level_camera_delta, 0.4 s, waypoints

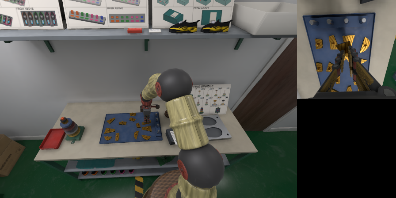R -13 815 556, -1 100 0, 7 0 -100, 10. Base. Camera 950, 0 72 70, 100 0 0

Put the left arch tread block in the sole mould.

R636499513500556499497 B500500500
